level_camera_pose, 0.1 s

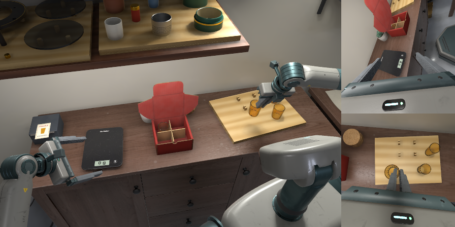R 384 811 837, -12 92 38, 99 7 14, 10. L -293 782 549, 45 66 60, 49 38 -78, 128. Base. Camera 961, -1 72 70, 100 1 0
R596703459488592538599507514010 L427695387545566560549538422128 B500500500

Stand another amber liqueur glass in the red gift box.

R579702457488592537599507515008 L427695387545566561549538422128
